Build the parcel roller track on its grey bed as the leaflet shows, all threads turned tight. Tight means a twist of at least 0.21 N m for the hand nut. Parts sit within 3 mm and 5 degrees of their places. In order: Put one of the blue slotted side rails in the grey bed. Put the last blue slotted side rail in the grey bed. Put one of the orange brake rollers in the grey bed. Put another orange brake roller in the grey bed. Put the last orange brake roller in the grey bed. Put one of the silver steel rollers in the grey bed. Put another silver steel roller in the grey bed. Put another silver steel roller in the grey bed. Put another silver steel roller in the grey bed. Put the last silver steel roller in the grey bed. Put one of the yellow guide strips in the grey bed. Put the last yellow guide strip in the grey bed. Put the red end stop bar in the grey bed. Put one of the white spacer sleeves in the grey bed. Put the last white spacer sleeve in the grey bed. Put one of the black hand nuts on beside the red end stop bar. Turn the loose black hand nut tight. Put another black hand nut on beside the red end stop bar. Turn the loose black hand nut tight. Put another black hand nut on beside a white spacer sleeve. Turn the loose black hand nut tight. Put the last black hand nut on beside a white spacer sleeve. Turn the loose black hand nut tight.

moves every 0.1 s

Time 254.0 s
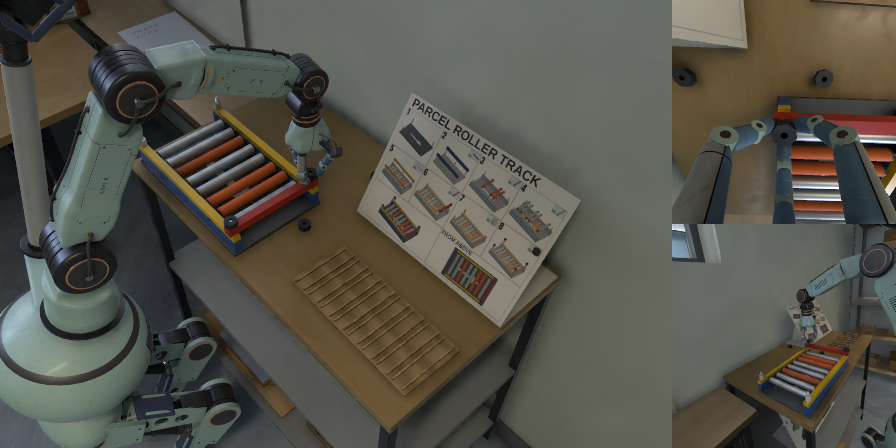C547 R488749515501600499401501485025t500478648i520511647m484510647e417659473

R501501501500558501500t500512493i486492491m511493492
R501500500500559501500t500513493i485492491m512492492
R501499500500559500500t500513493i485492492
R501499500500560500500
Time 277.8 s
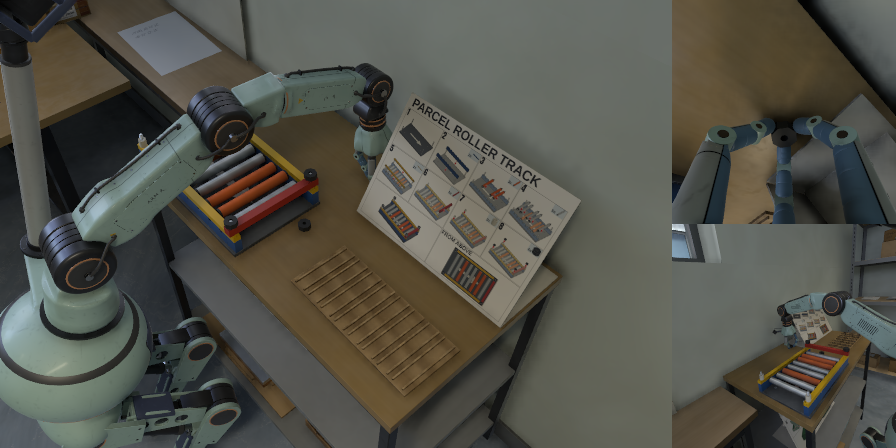C547 R527769533509599490575487435025t500480646i518510646m482510646e448695493

Rm510494495
hold
Rt500507497
Ri491495496
hold
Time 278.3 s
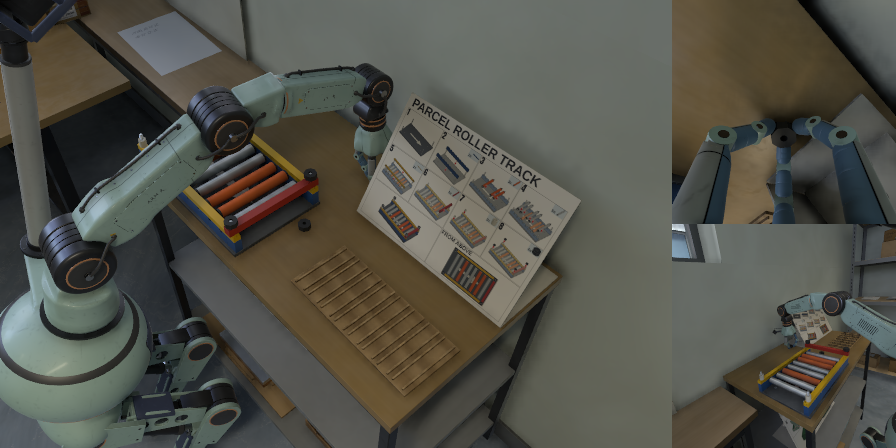C547 R527769533509599490575487435024t500480646i517510646m482510646e448695493

hold
R500493500
R500484500
R500470500
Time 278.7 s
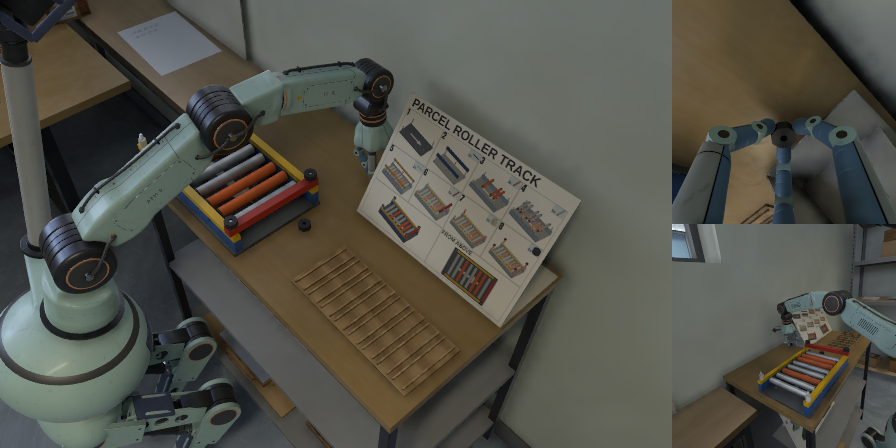C547 R527764533509599490575487435024t500480646i517510646m482510646e448694493

R500458500
R500449500
R500447500500498500500
R494453503499491501500
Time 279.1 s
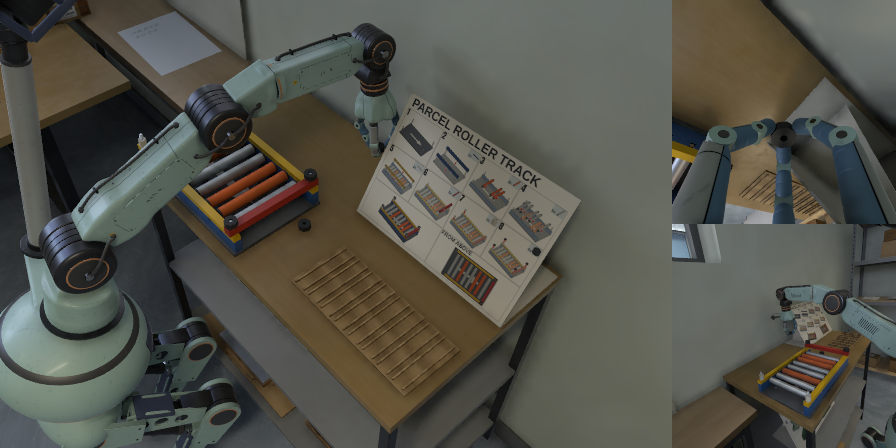C547 R526743533510599491577487437024t500480646i517510646m482510646e447693493

R487463507498481503500
R478472512497467505500
R470480516496455506500
R464485518496449507500
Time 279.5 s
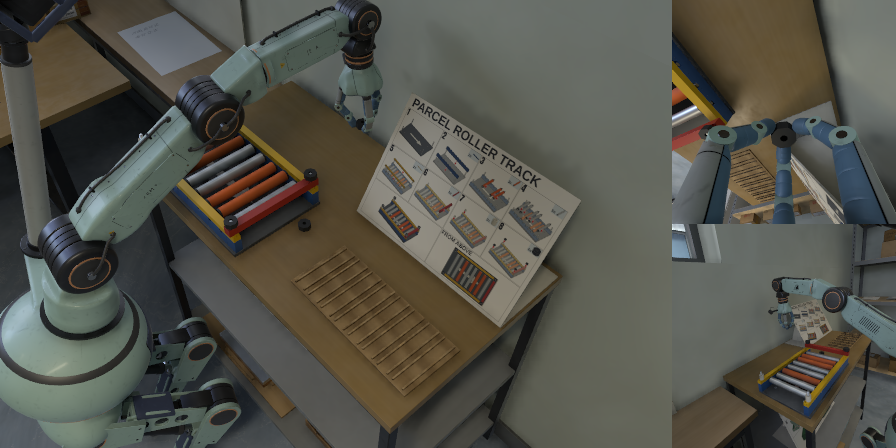C547 R515731538507599490599492487024t500480646i517510646m482510646e443690495

R464489519496448507500
R464493520497446507500
R463495520497446507500
R463496519497446508500
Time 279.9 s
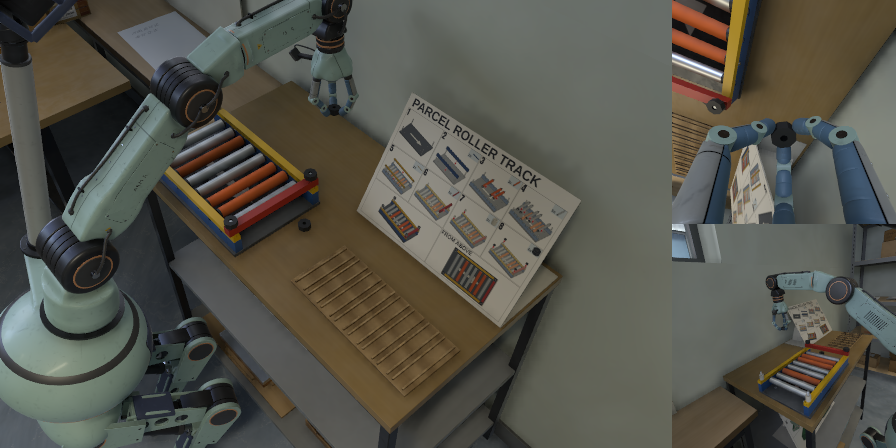C547 R499728547504599489578503563024t500480646i517510646m482510646e434681496

R464497520498446508500
R463498520499446508500
R462499520499447507500
R463500520499447507500
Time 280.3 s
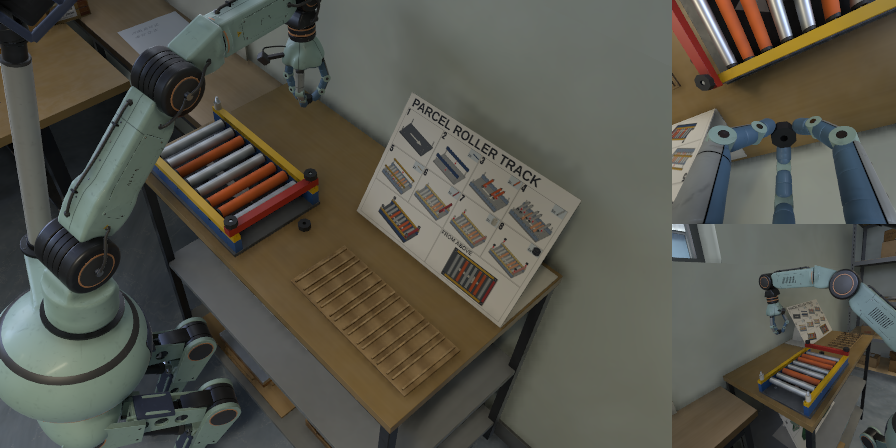C547 R483728556502599489507511599024t500480646i517510646m482510646e426675497

R463501521499446508500
R463501520500446508500
R462502520500446507500
R461503519500446507500
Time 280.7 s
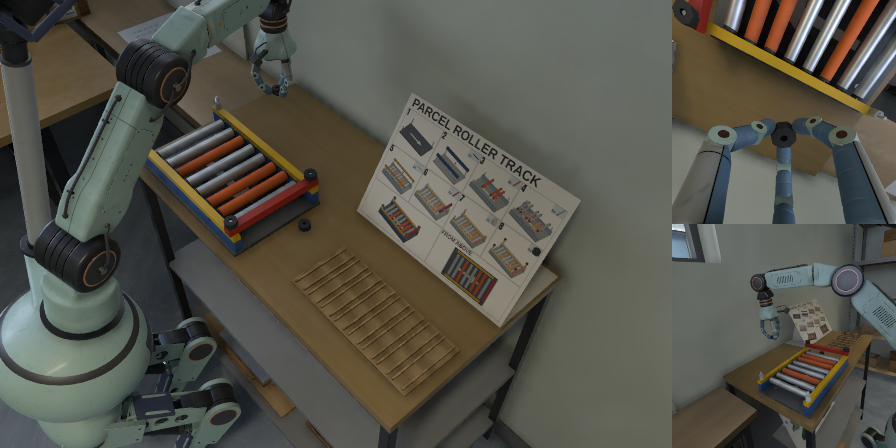C547 R467728565500599488432509573024t500480646i517510646m482510646e420673500

R462505519501447508500t500508496m509494496
R462506519501446508500
R462506519502446508500
R462507519502446508500
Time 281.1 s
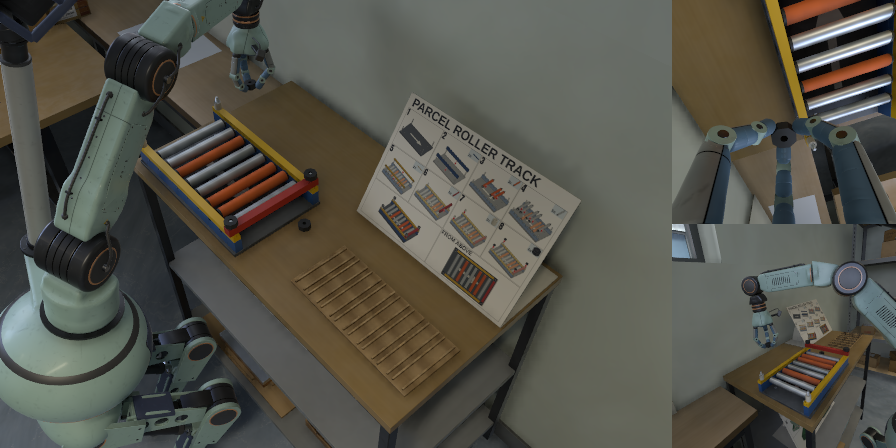C547 R450731573497599488400497501024t500481646i517510646m482510646e414671502

R463508518503447507500
R462511518503447507500
R464513517503449508500
R468518516503454507500
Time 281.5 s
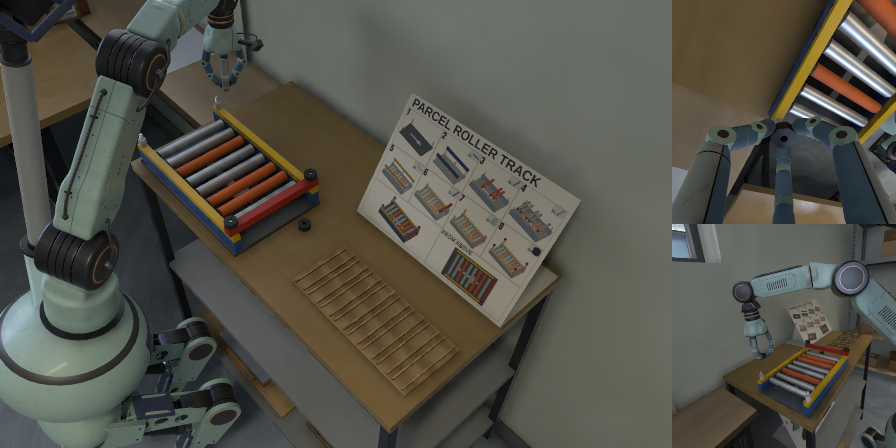C547 R434736581495599488430488430024t500481646i517510646m482510646e409671506

R474521513503462506500
R485519507502477503500
R495515503501491501500
R499509500
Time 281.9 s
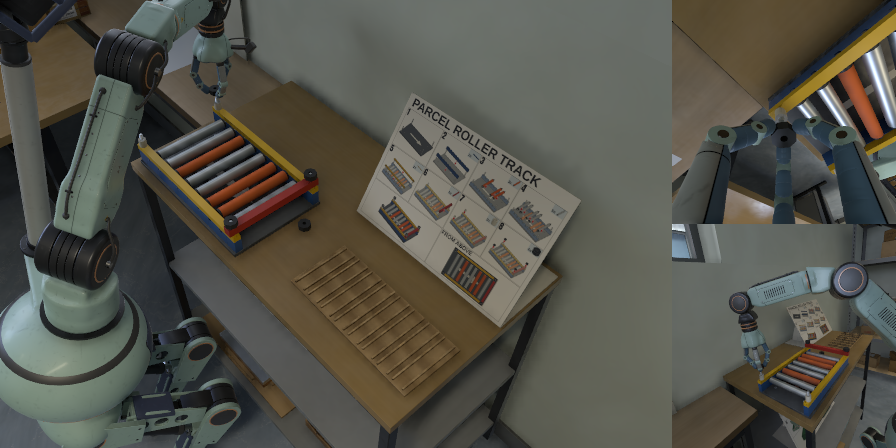C547 R428744584494599489453488412024t500481646i517510646m482510646e408673508

hold
hold
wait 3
R499500500
R499501500
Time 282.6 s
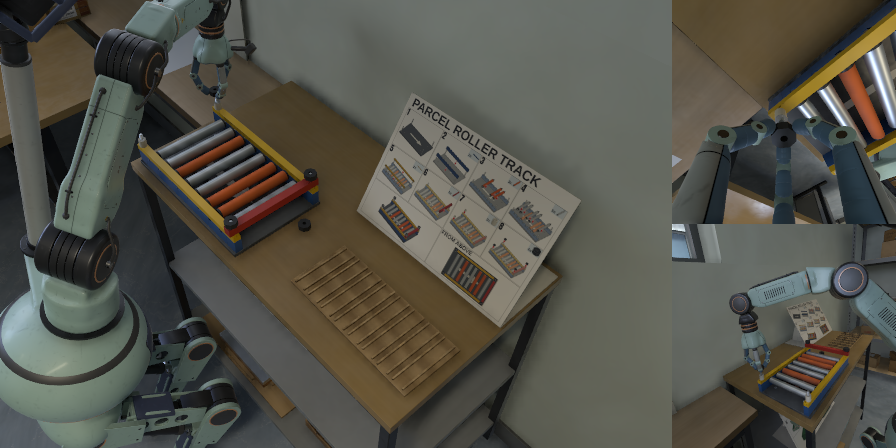C547 R428744584494599489453488413024t500481646i517510646m482510646e408672508

R499503500
R500505500
R500505500
R500505500
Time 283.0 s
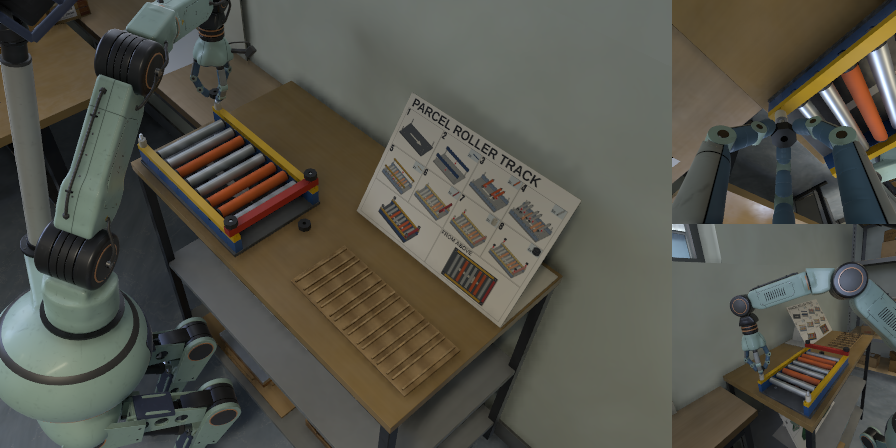C547 R428746584494599489453488413024t500481646i517510646m482510646e408673508

R500505500
R500499500
hold
hold
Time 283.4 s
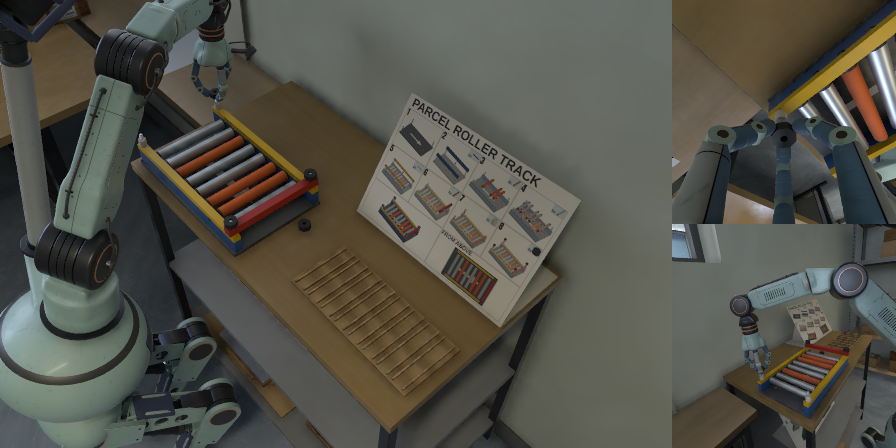C547 R428746584494599489453488413024t500481645i517510646m482510646e408673508

hold
hold
hold
R500501500501500501500
R500502500
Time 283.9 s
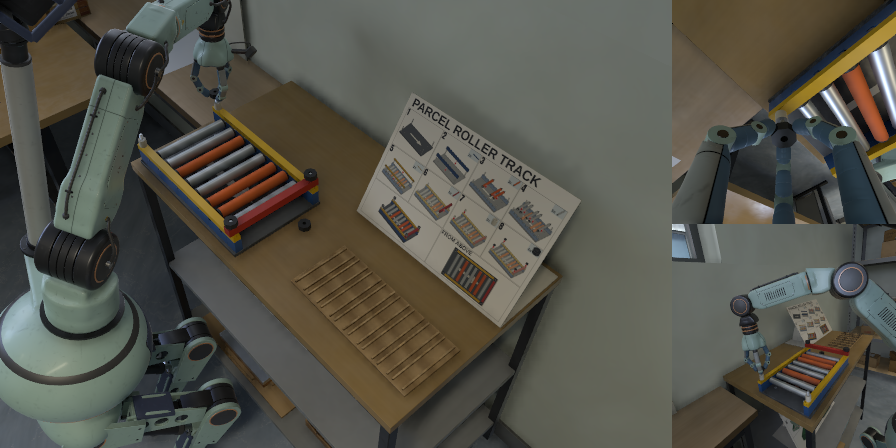C547 R428746584494599490453488412024t500481645i517510646m482510646e408672508

R500502501
hold
R499501501
R498500500
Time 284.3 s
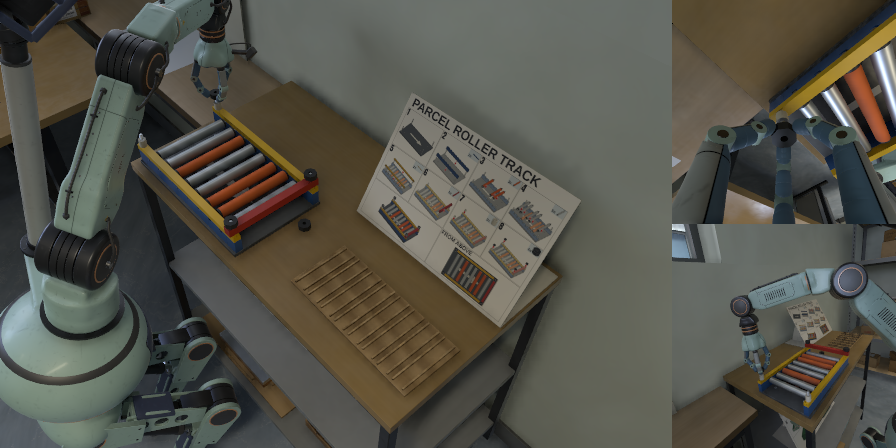C547 R428747584494599490453488413024t500481645i517510646m482510646e408673508

Rt500506498i493496497m508496497
R498500499i491496496m509495496
R499500499t500507497
R500500500
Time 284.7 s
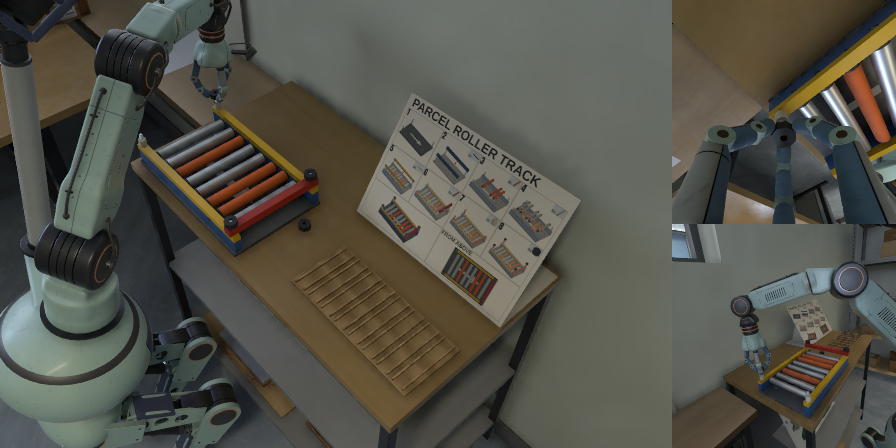C547 R428747584494599490453488412024t500480646i518509646m482510646e408672508

hold
hold
Rt500506498i492497497m507496497
hold
hold
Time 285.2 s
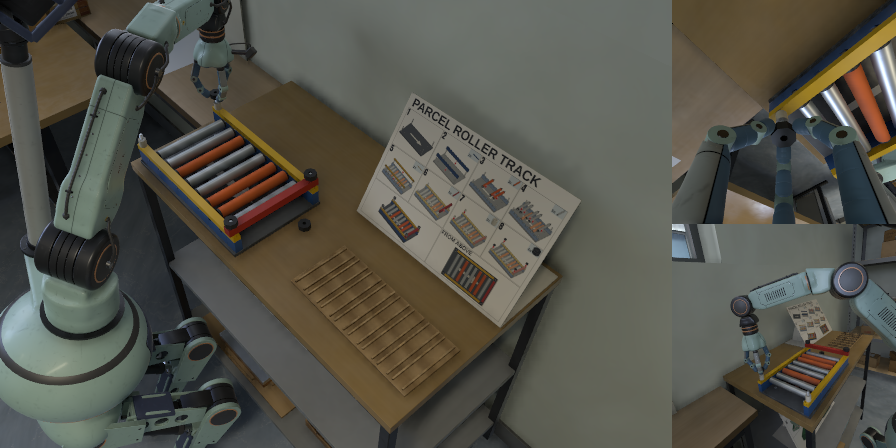C547 R428747584494599490453488412024t500480646i517510646m482510646e408672508

Rt500505498i494498498m506496497
R499500500
R499501500
R499504500t500506498i493497497
